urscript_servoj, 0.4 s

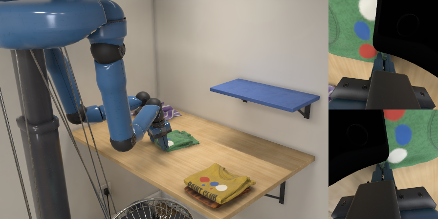R joints -28 2 99 -8 -92 -49, 453 -54 24, 20 -5 -98, 95 -25 21, 8. L joints -21 5 96 -2 -89 -83, 483 64 23, 20 -5 -98, -95 24 -21, 8. Torso joints 673. Base. Camera -615 -1298 815, 61 71 -34, 75 -66 -4
servoj([-0.4847, 0.0428, 1.7254, -0.1408, -1.6097, -0.8477]) # right
rq_move(233) # right
servoj([-0.3729, 0.0803, 1.6777, -0.0265, -1.5495, -1.4487]) # left
rq_move(232) # left
set_torso([0.673])
set_base([0.000, 0.000, 0.0000])

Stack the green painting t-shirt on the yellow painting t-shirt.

servoj([-0.4817, 0.0562, 1.7955, -0.1497, -1.6872, -0.8644]) # right
rq_move(238) # right
servoj([-0.3696, 0.0948, 1.7428, -0.0233, -1.6211, -1.4531]) # left
rq_move(237) # left
set_base([0.000, 0.000, -0.0002])
